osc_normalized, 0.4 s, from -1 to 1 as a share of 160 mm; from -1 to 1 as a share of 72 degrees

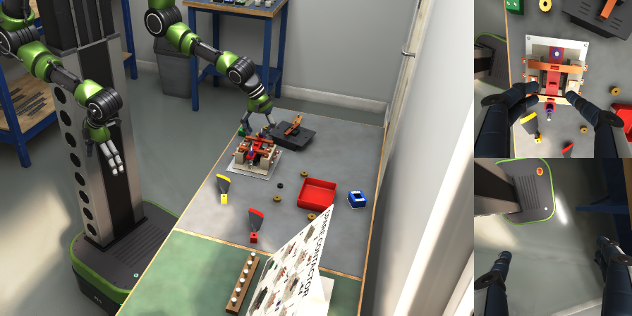R 175 -201 889, 4 -1 -100, 100 -5 4, 126, tips 0 -75 146, 12 74 147, -12 74 147. L 450 262 878, -2 0 -100, 95 32 -2, 41, tips 0 28 145, 12 -30 146, -12 -29 146. Base. Camera 1186 -874 1732, -48 66 -58, 80 60 2

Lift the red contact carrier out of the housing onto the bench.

[0.000, 0.000, 0.000, 0.000, 0.000, 0.000, -1.00, 0.000, 0.000, 0.000, 0.000, 0.000, 0.000, 0.000, 0.000, 0.000, 0.001, -0.004, -0.017, 0.002, 0.003, -0.004, 0.51, 0.000, -0.025, -0.004, 0.000, 0.018, -0.001, 0.000, 0.016, -0.001, 0.000, 0.000, 0.000]
